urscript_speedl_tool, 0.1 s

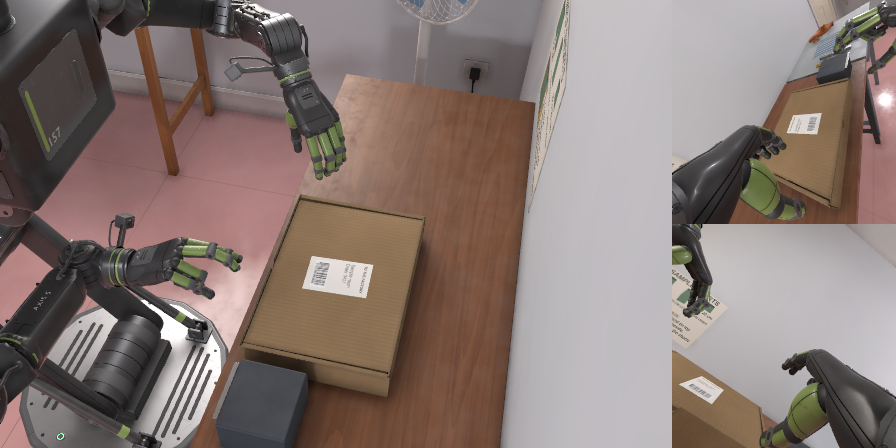R -185 884 701, 85 50 -13, 50 -86 -8, 90, tips 15 -6 124, 24 99 126, 6 99 125, -10 40 66, -21 39 59. L -47 860 959, 5 100 -7, -51 9 86, 76, tips 15 -2 125, 21 -92 126, 4 -92 125, -13 -93 122, -28 -94 107. Base. Camera 1041, 0 73 68, 100 0 0

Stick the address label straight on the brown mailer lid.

speedl(in_tool([0.000, 0.000, 0.000, 0.00, 0.00, 0.00]), a=5) # right
rq_move(16) # right
set_thumb([0.000, 0.000, 0.000]) # right
set_index([0.000, 0.000, 0.000]) # right
set_middle([0.000, 0.000, 0.000]) # right
set_ring([0.000, 0.000, 0.000]) # right
set_little([0.000, 0.000, 0.000]) # right
speedl(in_tool([-0.052, 0.106, -0.041, 0.12, -0.10, -0.20]), a=5) # left
rq_move(20) # left
set_thumb([0.000, 0.000, 0.000]) # left
set_index([0.000, 0.011, 0.000]) # left
set_middle([0.000, 0.011, 0.000]) # left
set_ring([0.000, 0.000, 0.000]) # left
set_little([0.000, 0.000, 0.000]) # left
set_base([0.000, 0.000, 0.00])
